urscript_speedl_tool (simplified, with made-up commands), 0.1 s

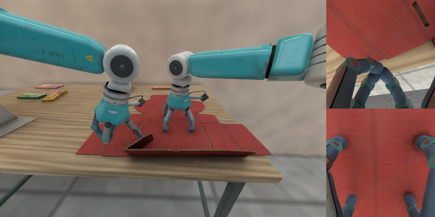R 55 266 394, 0 99 12, -71 8 -70, 113, tips 0 -63 123, 64 0 123, 0 63 123, -63 0 123. L -155 236 263, -33 94 -2, 94 33 8, 95, tips 0 102 103, 5 0 116, 0 -7 117, -5 0 116. Base. Head -2 28. Camera 1066, 0 47 88, 100 0 0

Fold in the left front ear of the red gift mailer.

right: speedl(in_tool([0.000, 0.000, 0.000, 0.00, 0.00, 0.00]), a=5)
right: rq_move(27)
right: set_thumb([0.000, 0.000, 0.000])
right: set_index([0.000, 0.000, 0.000])
right: set_middle([0.000, 0.000, 0.000])
right: set_ring([0.000, 0.000, 0.000])
left: speedl(in_tool([-0.009, -0.039, 0.000, 0.01, -0.12, -0.29]), a=5)
left: rq_move(93)
left: set_thumb([0.000, 0.000, 0.000])
left: set_index([0.000, 0.000, 0.000])
left: set_middle([0.000, 0.000, 0.000])
left: set_ring([0.000, 0.000, 0.000])
set_base([0.000, 0.000, 0.00])
set_head([0.00, 0.00])
